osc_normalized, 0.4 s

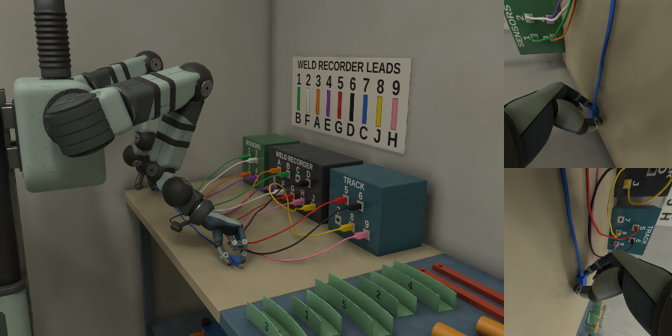R 375 -225 11, 0 -65 -76, 100 2 -1, 10, tips 13 24 105, 13 56 105, 6 37 62, -8 34 55. L 373 425 11, 0 64 -76, -100 0 0, 10, tips 12 -23 104, 12 -55 106, 6 -36 63, -8 -34 55. Base. Camera -25 -1122 466, 43 87 -24, 90 -44 0

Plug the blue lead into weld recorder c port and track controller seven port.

[0.016, 0.004, 0.076, -0.003, -0.001, 0.015, 1.00, -0.001, 0.034, 0.000, 0.005, -0.037, 0.003, 0.000, 0.000, 0.000, 0.000, 0.000, 0.000, 0.010, -0.010, 0.064, 0.000, 0.000, 0.000, 0.99, 0.002, -0.032, 0.000, 0.003, 0.030, 0.001, 0.000, 0.000, 0.000, 0.000, 0.000, 0.000, 0.000, 0.000, 0.000]
